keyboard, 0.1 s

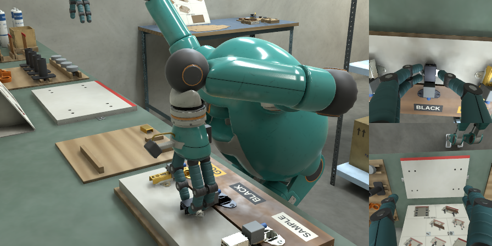R -369 156 1493, 0 100 0, 51 0 -86, 126, tips 0 -75 146, 12 74 147, -12 74 147. L 5 393 662, 2 100 -2, -50 2 87, 29, tips 0 23 144, 12 -23 146, -12 -23 146. Base. Camera 447, -1 35 94, 100 2 0

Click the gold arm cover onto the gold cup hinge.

L> a1 r10 w4 e1 z7
